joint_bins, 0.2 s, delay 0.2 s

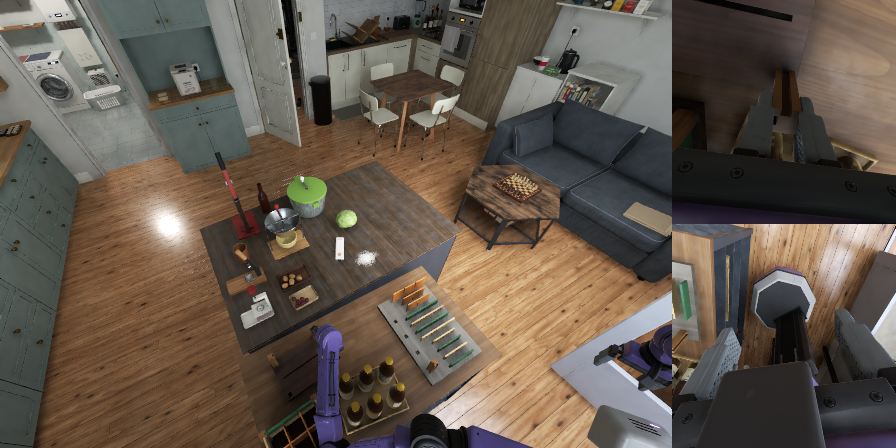R joints 156 53 56 108 -5 -126 112, 401 -241 412, 0 0 -100, -35 -94 0, 94. L joints 137 132 60 110 -65 -136 -94, 261 604 109, 0 0 -100, 80 -60 0, 23. Torso joints 836. Base. Camera -82 421 1315, 64 25 -73, 33 -94 -3

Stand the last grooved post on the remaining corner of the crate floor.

128 128 128 128 128 128 128 255 128 127 129 128 129 128 129 99 128 128 128 128
